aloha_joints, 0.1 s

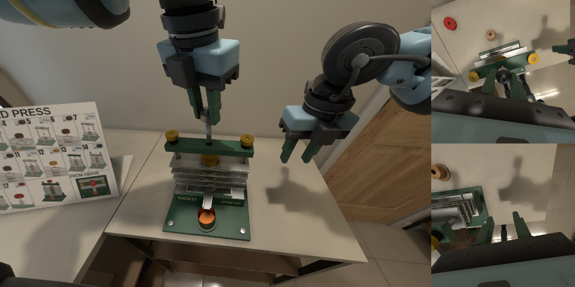R joints 148 39 -103 110 -65 88 63, 445 -160 200, 0 0 -100, 9 -100 0, 41. L joints 152 22 -91 98 118 -92 46, 445 46 303, 13 -8 -99, -51 -86 0, 29. Torso joints 399. Base. Head 5 42. Camera 200 7 450, 74 7 -67, 9 -100 0
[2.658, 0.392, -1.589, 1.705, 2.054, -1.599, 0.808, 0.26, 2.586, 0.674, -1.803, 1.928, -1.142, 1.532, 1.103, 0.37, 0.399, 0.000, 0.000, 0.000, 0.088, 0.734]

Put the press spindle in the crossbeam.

[2.653, 0.390, -1.591, 1.706, 2.053, -1.599, 0.809, 0.18, 2.586, 0.674, -1.803, 1.929, -1.142, 1.532, 1.103, 0.37, 0.399, 0.000, 0.000, 0.000, 0.088, 0.734]
